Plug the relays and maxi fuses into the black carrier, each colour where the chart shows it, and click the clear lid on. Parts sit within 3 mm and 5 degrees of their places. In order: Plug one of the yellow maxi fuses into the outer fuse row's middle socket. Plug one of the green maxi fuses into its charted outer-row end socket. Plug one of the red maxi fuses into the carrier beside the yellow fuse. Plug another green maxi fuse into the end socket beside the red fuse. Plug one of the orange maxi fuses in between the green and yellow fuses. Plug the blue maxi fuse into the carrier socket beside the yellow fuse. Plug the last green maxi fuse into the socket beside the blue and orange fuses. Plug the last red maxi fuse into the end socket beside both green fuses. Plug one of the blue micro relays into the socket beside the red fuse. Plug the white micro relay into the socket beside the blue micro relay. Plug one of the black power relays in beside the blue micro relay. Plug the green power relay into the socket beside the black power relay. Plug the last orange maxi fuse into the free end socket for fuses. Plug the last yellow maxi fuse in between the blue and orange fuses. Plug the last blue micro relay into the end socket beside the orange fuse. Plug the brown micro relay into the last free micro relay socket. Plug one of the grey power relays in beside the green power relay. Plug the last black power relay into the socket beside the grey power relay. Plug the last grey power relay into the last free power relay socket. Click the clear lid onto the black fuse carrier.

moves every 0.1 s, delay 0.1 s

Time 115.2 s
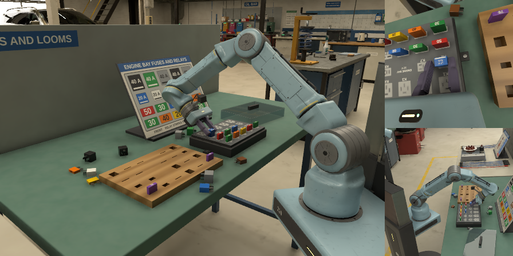C519 R516596505562561451438500422030e549521505

R495488502e501499500
R491482503501499501500
R484484498503497504500
R475491490506494508500
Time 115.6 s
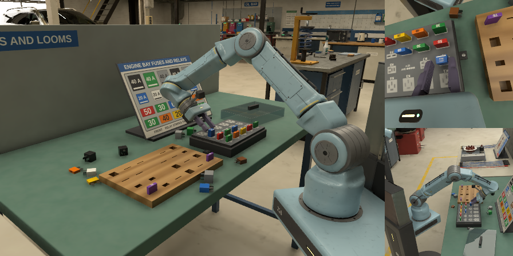C519 R514591505562562452438500421030e548520504

R464499479510489514500
R454504470512485519500
R449506467512484522500e487492478
R447506466511484523500e489494480
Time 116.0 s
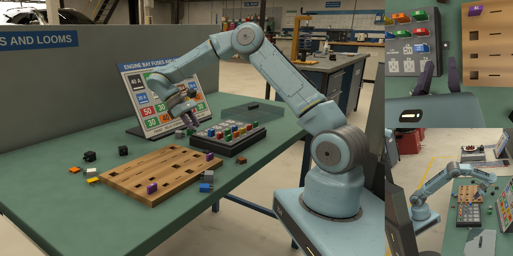C519 R499590497555578470451500413030e544516496

R448506467510484524500e490494481
R448506466509484525500e490495482
R447506466507484526500e491497485
R447506466505484526500e491500488
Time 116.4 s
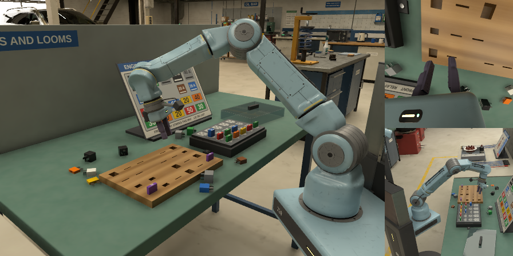C519 R477593482528596493474500403030e538514487

R448506466504483526500e490503491
R447506466502483527500
R446506466500483527500
R448506467499484526500
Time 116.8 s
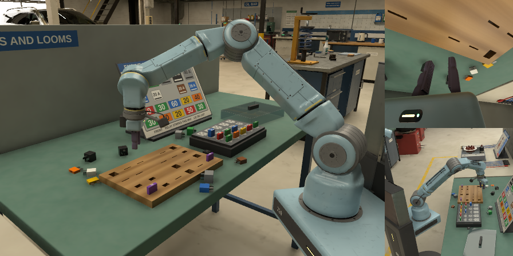C519 R454595467490600500499500400030e534515483

R452505469498486524500
R460505474497488520500e487518504
R473508484497492514500e490516506
R485509493498496507500
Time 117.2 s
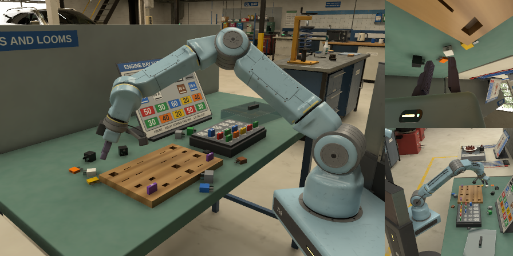C519 R434597453459591492521500402030e527522482

R495506497499498503500
R499502500
hold
hold
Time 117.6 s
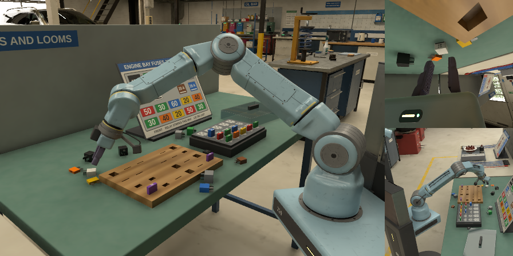C519 R430600451453588488525500403030e525525483

R497508499500501500500
R495515498
R494519498500501500500
R494519499
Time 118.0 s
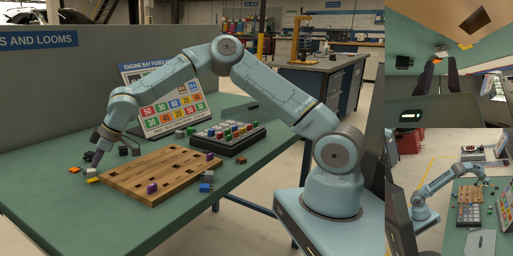C519 R429603451453588488524500403030e524526482

R495513499
R497507499
R500502500
hold
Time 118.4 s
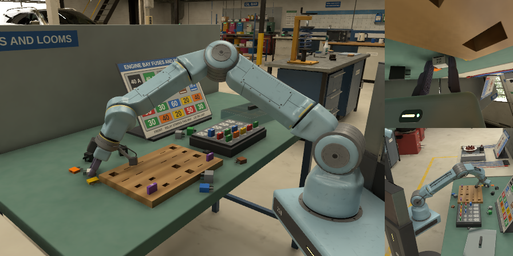C519 R427609451453588489523500403030e521530481

hold
hold
R500500500500500500483
hold
hold
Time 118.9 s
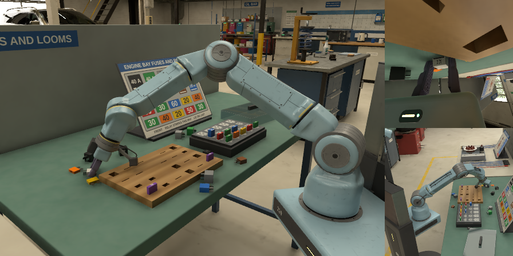C519 R427609451453588489523500403028e521530481

hold
hold
hold
R502491501500500499500
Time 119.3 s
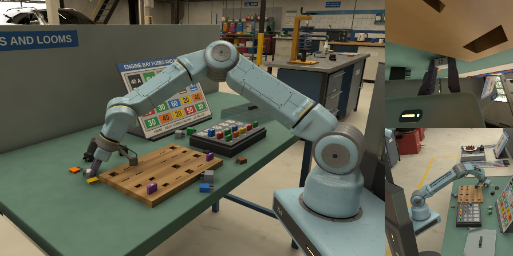C519 R427609451453588489523500403022e521530481

R505475503501501498500
R515465510502504493500
R529468518502508487500
R540477526502511482500e519479502
